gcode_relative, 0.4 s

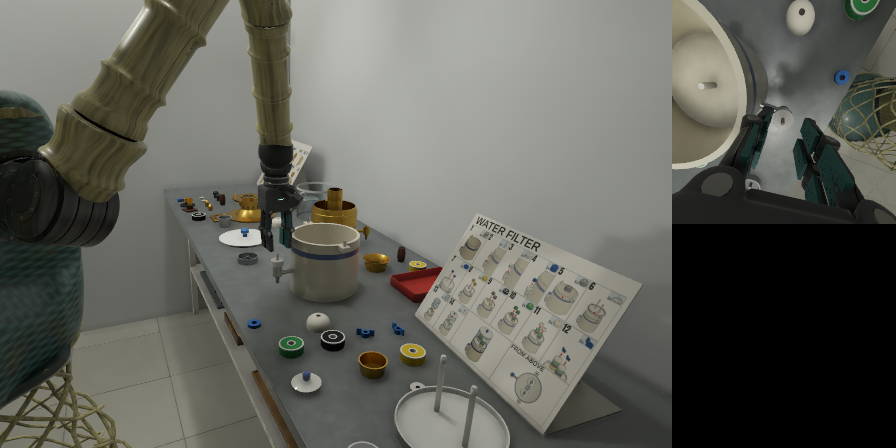R 546 -319 164, 0 0 -100, -85 53 0, 38. Base. Camera -362 -891 557, 87 39 -31, 42 -91 4

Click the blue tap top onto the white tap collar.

G91 G1 X0.0 Y0.2 Z34.3
